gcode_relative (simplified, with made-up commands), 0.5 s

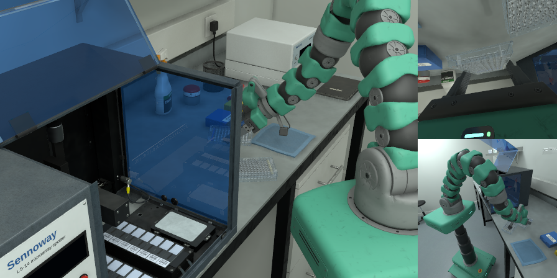R 577 192 86, 28 71 -64, -94 35 -3, 79. Camera -703 554 800, 85 -20 -49, -22 -97 1

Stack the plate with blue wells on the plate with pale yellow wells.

G91 G1 X-75.3 Y-36.2 Z18.5 A-0.4 B0.1 C9.4 S73.5
